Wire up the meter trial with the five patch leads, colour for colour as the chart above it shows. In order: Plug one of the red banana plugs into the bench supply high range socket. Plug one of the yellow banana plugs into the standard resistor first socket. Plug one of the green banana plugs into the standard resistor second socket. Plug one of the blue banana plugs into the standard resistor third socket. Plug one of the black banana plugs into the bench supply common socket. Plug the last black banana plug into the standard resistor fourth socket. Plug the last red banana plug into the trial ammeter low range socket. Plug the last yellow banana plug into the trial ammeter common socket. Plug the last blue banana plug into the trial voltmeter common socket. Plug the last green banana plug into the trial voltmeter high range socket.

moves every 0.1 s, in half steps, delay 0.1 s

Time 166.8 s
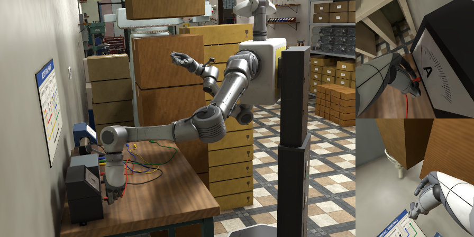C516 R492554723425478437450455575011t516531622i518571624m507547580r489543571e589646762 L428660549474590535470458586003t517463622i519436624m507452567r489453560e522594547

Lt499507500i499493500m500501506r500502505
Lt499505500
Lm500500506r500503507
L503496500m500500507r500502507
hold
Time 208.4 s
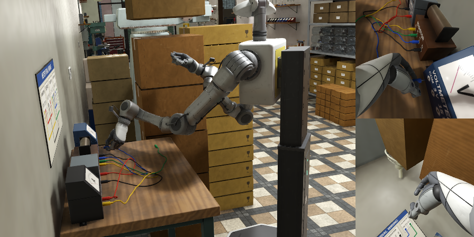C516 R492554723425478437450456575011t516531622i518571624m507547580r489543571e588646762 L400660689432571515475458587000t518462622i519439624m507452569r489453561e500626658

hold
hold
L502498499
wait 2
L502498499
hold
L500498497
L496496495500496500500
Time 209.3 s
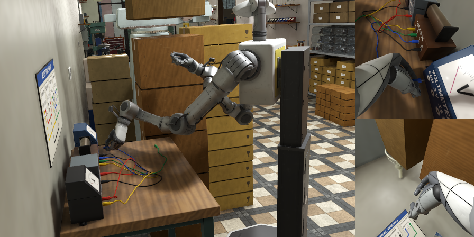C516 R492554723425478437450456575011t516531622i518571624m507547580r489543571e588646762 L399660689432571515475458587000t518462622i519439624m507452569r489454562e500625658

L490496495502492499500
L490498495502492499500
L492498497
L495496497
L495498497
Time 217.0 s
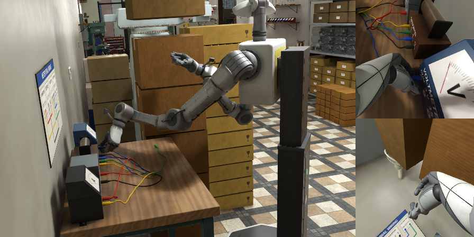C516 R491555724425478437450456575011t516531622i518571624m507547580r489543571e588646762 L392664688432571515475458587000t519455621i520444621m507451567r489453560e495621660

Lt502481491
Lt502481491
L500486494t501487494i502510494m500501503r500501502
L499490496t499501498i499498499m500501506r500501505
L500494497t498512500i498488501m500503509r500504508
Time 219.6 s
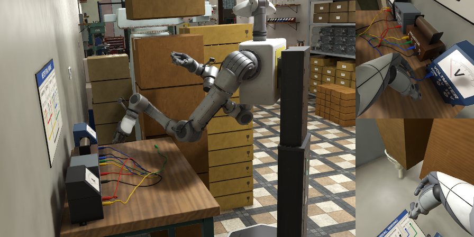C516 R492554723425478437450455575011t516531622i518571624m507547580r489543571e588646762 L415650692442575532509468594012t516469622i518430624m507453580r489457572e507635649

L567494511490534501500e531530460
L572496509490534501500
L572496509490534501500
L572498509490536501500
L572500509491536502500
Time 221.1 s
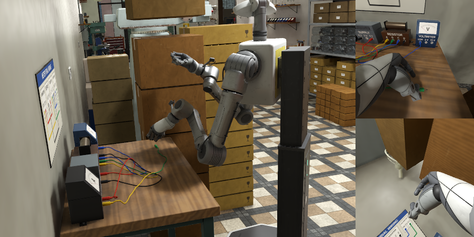C516 R492554723425478437450455575011t516531622i518571624m507547580r489543571e588646762 L464656700475582551586494551012t516469622i518430624m507453580r489457572e529648612

L518524500495534507500e489484441
L510526499495532507500e490482445
L504518499498520504500e494488466
Le497496487
hold
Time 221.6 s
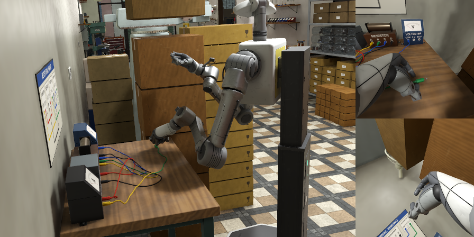C516 R492554723425478437450455575011t516531622i518571624m507547580r489543571e588646762 L467661700483583553595500531012t516469622i518430624m507453580r489457572e528644602

hold
L502498499
L502498499
L494504505
L482518516500502500500
L477528520
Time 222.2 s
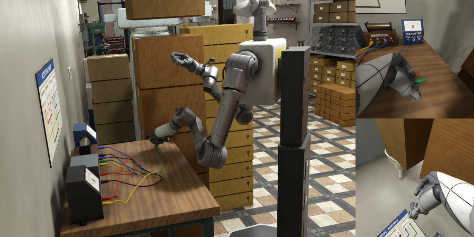C516 R492554723425478437450455575011t516531622i518571624m507547580r489543571e588646762 L466662701483583553595500531012t516469622i518430624m507453580r489457572e527644603

L484528512
L493522504
L500516500
L503508500
L503504500
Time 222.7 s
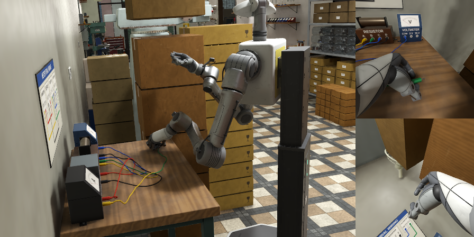C516 R492554723425478437450455575011t516531622i518571624m507547580r489543571e588646762 L462668704483583553595500530011t516469622i518430624m507453580r489457572e527645604

Le493496498
hold
hold
Lt500497500i500503500
Lt501495500i501505500
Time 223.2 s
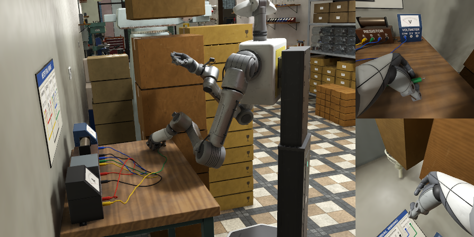C516 R492554723425478437450456575011t516531622i518571624m507547580r489543571e588646762 L462669704483583553595500530010t517468622i518431624m507453580r489457572e526644604

hold
Lt501496500i501505500
Lt501496500i500505500
hold
Lt500500501i499500500
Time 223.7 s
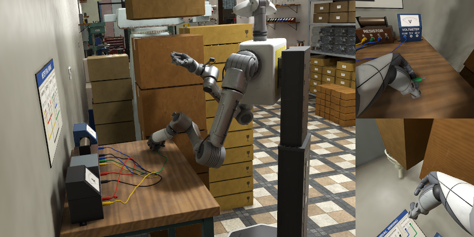C516 R492554723425478437450455575011t516531622i518571624m507547580r489543571e588646762 L462669704483583553595500530002t517463622i519437624m507453580r489457572e526644604

Lt500498499i500503498r500500499
Lt500494498i501507497m500500497r500500497
Lt501491497i502510496r500500497
Lt501491497m500500496r500500497
Lt501490497m500500497r500500497
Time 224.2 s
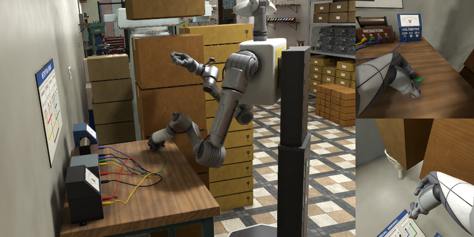C516 R492554723425478437450455575011t516531622i518571624m507547580r489543571e588646762 L462669704483583553595500530000t518462621i519439623m507453577r489457568e526644604

Lt500490497m500500497r500500497
Lt500490497m500500497r500500497
Lt500491497i501509496m500500497r500499497
L502492499t500491497m500500497r500499497
L502474499t500491497m500500497r500499497
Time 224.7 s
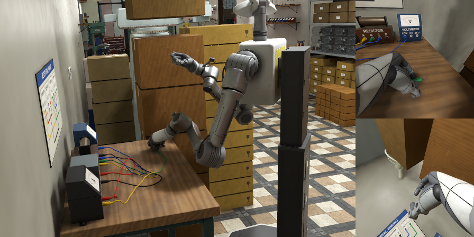C516 R492554723425478437450456575011t516531622i518571624m507547580r489543571e588646762 L462668704483583553595500530000t518462621i519439623m507453572r489456563e526644604

L500460500502494499500t500494498i501506497m500500497
L496460501502480493500t500497499i501503499m500499497r500499498
L490466504504470489500t500497499m500499499r500498499
L484474506505466488500t500495499i501504498e493508562
L476480505505466488500t500494498i501506497
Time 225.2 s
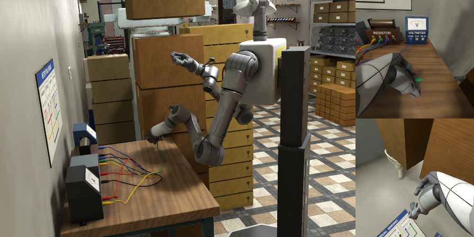C516 R492554723425478437450456575011t516531622i518571624m507547580r489543571e588646762 L460660704479583552587492548001t518462622i519438624m507452568r489454561e525646614

L468480506505466488500t500493498i501507497m500500499
L464482507506464489500t500494498i501506497
L458484507506464489500t500493498
L454486508508466491500t500494498
L451488508508466491500t500493498e474486559
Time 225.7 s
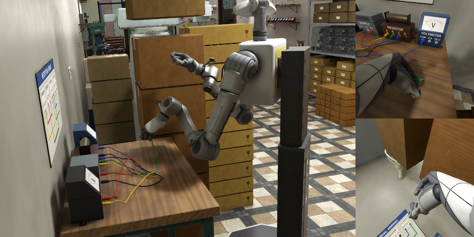C516 R492554723425478437450456575011t516531622i518571624m507547580r489543571e588646762 L448655706471582550566479572000t518462622i520438623m507452568r489453561e522646631

L447490506509466492500t500492497i501507496e470482557
L444490506512466492500t500491497i501509496e472478556
L443492507512464492500t500491497e472476556
L440494507510464494500t500490497
L440496507512466495500t501490497
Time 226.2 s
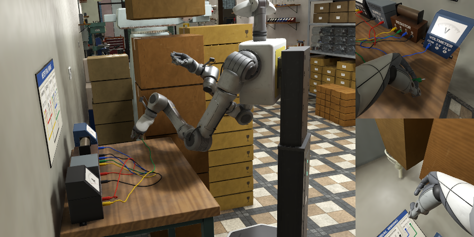C516 R492554723425478437450456575011t516531622i518571624m507547580r489543571e588646762 L432654707462579547537466586000t518461622i519438623m507452568r489453561e514640646

L440498507512466495500t500490497i502510495
L440500504513464497500
L440502504513464497500
L442504503513466500500
L444506503513466500500e465458533
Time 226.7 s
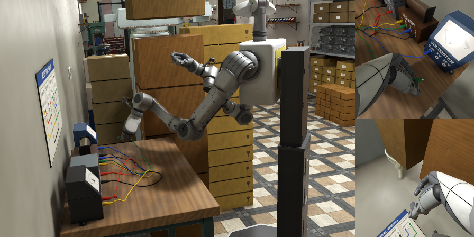C516 R492554723425478437450456575011t516531622i518571624m507547580r489543571e588646762 L414655709450575543507454589000t518461622i519438623m507452568r489453561e507631659

L446508502513466500500
L449510499514466501500
L451514498513468502500
L446520496511472504500
L454518495508480503500
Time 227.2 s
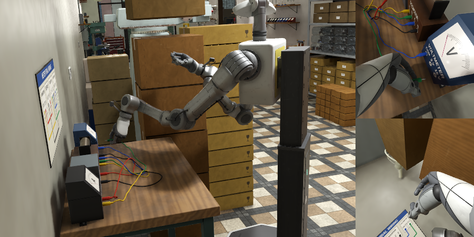C516 R492554723425478437450456575011t516531622i518571624m507547580r489543571e588646762 L397660709437570533480444580000t518461622i519438623m507452568r489453561e498619667

L478508496504490502500
L496498498
Lt501492497i502509496m500499500r500500499
Lt500495499i501506498
Lt500496499i500505498m500500501
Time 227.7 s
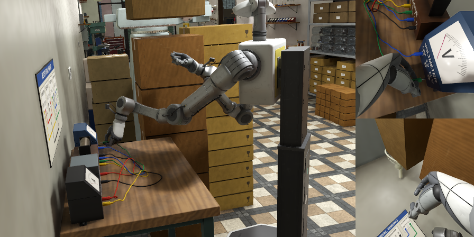C516 R492554723425478437450455575011t516531622i518571624m507547580r489543571e588646762 L395660708436569533478443579000t518461622i520438624m507451567r489453560e496616669

L500500497t500496499i500505498r500500501
L493498495500498500500
L490496495m500500501r500501501
L490496495500498500500
L493496495
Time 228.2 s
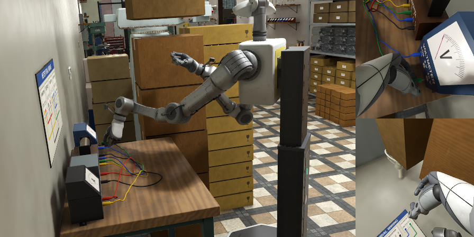C516 R492554723425478437450456575011t516531622i518571624m507547580r489543571e588646762 L393660708436570532477443579000t518462622i519438624m507452569r489454561e494614669

L495498497
L497498497
L499496498
L499498498
L499498498
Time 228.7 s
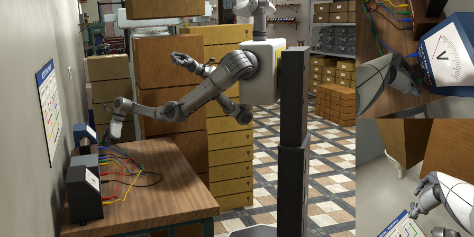C516 R492554723425478437450456575011t516531622i518571624m507547580r489543571e588646762 L392660707436570532477443579000t518462622i519438624m507452569r489454561e493613669

hold
Lt500495498i501506497
Lt500494498i501507497
Lt501490497i502511495
L499498498t501489496r500499500
L495498497t501488496i502512494m500500499
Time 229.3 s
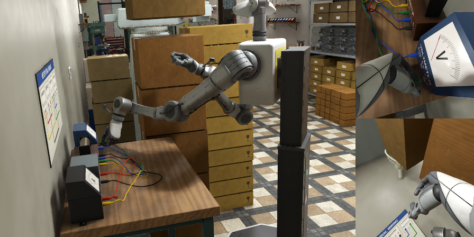C516 R492554723425478437450456575011t516531622i518571624m507547580r489543571e588646762 L391660707436570532477443579000t518461622i519439624m507452569r489454561e493612669

L493498498t501486494i503514492r500499499
L493498498t501483493i503516491
L495498497t501486495i503514493
L495498497t501484494i501516492
Lt502482493i500518490
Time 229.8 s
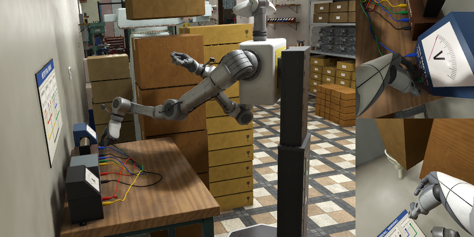C516 R492554723425478437450455575011t516531622i518571624m507547580r489543571e588646762 L389660707435570531477443579000t518460622i521439624m507452568r489453560e492611670

Lt502480491i501520488
Lt502478490i503521487
Lt502478490
L502500499t502478490i504521487
Lt502479490
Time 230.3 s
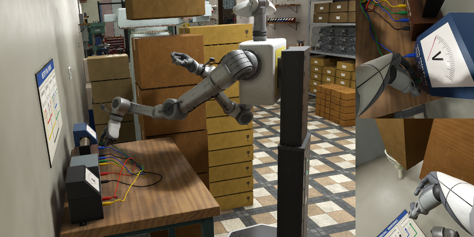C516 R492554723425478437450456575011t516531622i518571624m507547580r489543571e588646762 L389660707435570532477443579000t518460622i520439624m507452568r489453560e492610670

Lt502478490
Lt502478490
Lt502478490
Lt502478490
Lt502478490
Lt501487495i502512494
Lt500499500i500501500
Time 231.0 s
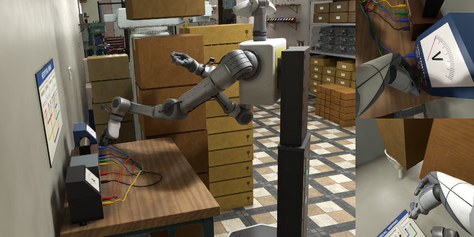C516 R492554723425478437450456575011t516531622i518571624m507547580r489543571e588646762 L389660707435569532477443579000t518461622i519439624m507452568r489453560e492610670

Lt500501500i500499500
hold
Lt500501500i500499500
L503500500t500501500i500499500
Lt499505500i499495500
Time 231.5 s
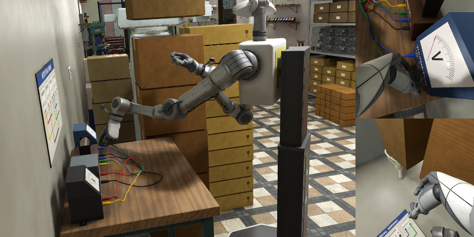C516 R492554723425478437450456575011t516531622i518571624m507547580r489543571e588646762 L389660707436570532477443579002t517463623i519437624m507452568r489453560e492610670

Lt499507500i499492500m500501505r500502505
Li499492500m500502508r500503507
Lt500502500i500497500m500502508r500503507
Lm500500506r500501507
Li500502500m500499504r500500506
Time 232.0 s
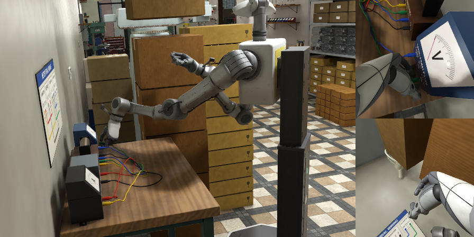C516 R492554723425478437450456575011t516531622i518571624m507547580r489543571e588646762 L389660707436570532477443579011t516469623i518430624m507454578r489457570e492610670

L504496499m500499503r500500505
Lt500499500r500500502
L507500499
L510504502500502500500
L511506504
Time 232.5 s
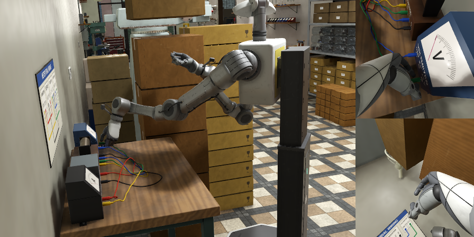C516 R492554723425478437450456575011t516531622i518571624m507547580r489543571e588646762 L390661707436570532477443579010t517468623i518431624m507453580r489457573e492611670

Lr500500499
hold
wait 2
Lt501496500i501504500
L504496499t501494500i501505500
Li501505500
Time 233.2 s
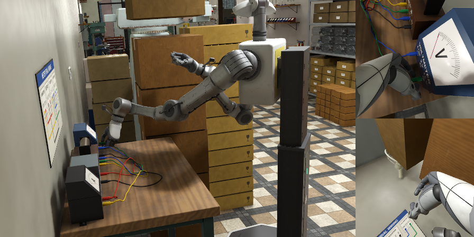C516 R492554723425478437450456575011t516531622i518571624m507547580r489543571e588646762 L391661708436570532477443579007t517466623i518433624m507453580r489457572e493612670

Lt501494500i500505500
Lt501494500i500501500
Lt500496499i500505498r500500499
Lt501487494i502514493m500500498r500500497
L502498499t502479490i504522488m500500496
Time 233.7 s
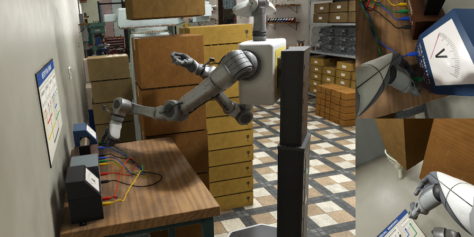C516 R492554723425478437450456575011t516531622i518571624m507547580r489543571e588646762 L391661708436570532477443579000t518461623i518436624m507453580r489457571e493612670

L499496498t503477489i505523487r500500497
L496494498t503477490m500500497r500500497
L492494497t502478490m500500497r500500497
L490496495t502478490m500500497r500500497
L490498495t502478490m500500497r500500497
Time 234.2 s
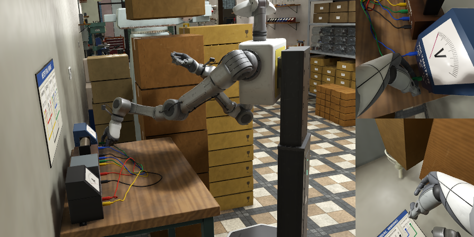C516 R492554723425478437450456575011t516531622i518571624m507547580r489543571e588646762 L390661708436570532477443579000t518459622i519437624m507453574r489457566e492610671

L488498495t502478490m500500497r500499497
L486498493t502478491m500500497r500499497
L489498494t502479491m500500497r500499497
Lt502479491m500499497
Lt502479491r500499498
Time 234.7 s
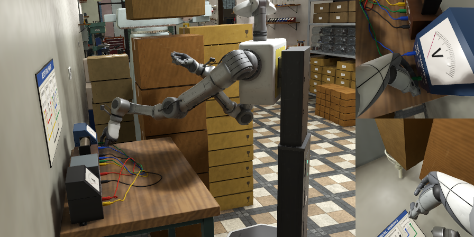C516 R492554723425478437450456575011t516531622i518571624m507547580r489543571e588646762 L389661708436570532477443579000t518459621i519437624m507453569r489455562e491609671

Lt502479491m500499499
Lt502479492r500499499
L495498494t501486495i503515491m500500502r500500502
L496498495t500499499i501503497m500501506r500501506
Lt498509501i499494500m500503509
L499498496t498510501i499492500m500501507r500501507
L504496499t498509501i499492501r500501508
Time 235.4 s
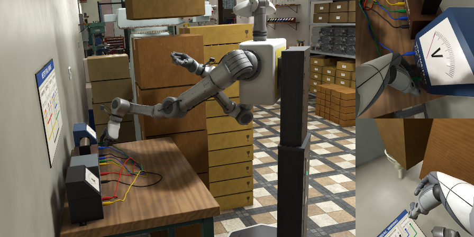C516 R492554723425478437450456575011t516531622i518571624m507547580r489543571e588646762 L388661707436570532477443579007t517466622i518432623m507454576r489455567e491608671

L508494501t499504501i499497501m500500502r500501508
L513480502t500500501m499499503
L517464501498502501500t500499500i500501500
L527452503493512504500
L534448505485522507500m500500501r500500499
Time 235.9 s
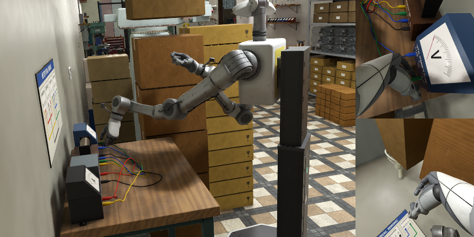C516 R492554723425478437450456575011t516531622i518571624m507547580r489543571e588646762 L391656708436570532479444580012t516469622i518428624m506453580r489457575e493613669

L539448509482524510500r500500497e516532478
L540450510482526510500
L541454507481526509500r500500498
L541456507481526509500
L545458509482526510500
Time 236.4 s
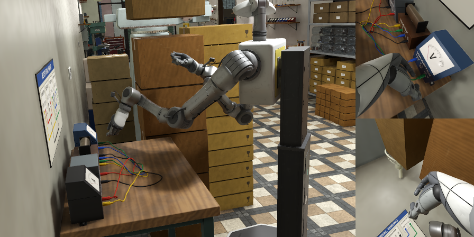C516 R492554723425478437450455575011t516531622i518571624m507547580r489543571e588646762 L401643711439571536503457590012t516469622i518429624m507453580r489456572e498622663

L545460509482526510500
L545464509481526509500
L545468509482524507500
L528482505490514506500
L510492502497506503500
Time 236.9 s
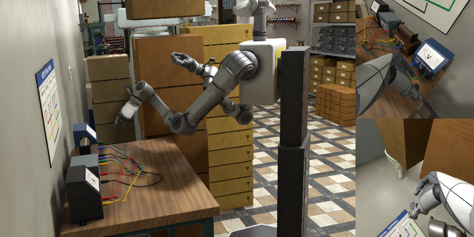C516 R492554723425478437450455575011t516531622i518571624m507547580r489543571e588646762 L413634713441572538527473593012t516469622i518429624m507453580r489456572e502627659

hold
hold
hold
hold
hold
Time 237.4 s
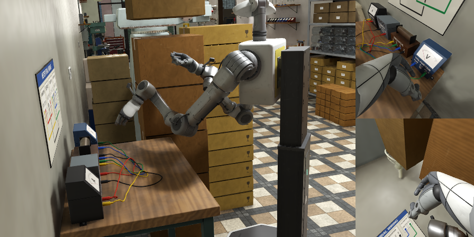C516 R492554723425478437450456575011t516531622i518571624m507547580r489543571e588646762 L413634713442572538528474592012t516469622i518429624m507453580r489456572e502627658

hold
hold
hold
hold
hold
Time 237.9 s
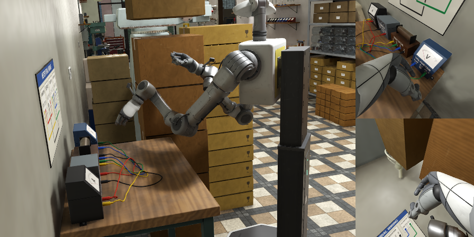C516 R492554723425478437450456575011t516531622i518571624m507547580r489543571e588646762 L413634713442572538528474592012t516469622i518429624m507453580r489456572e502627658

done
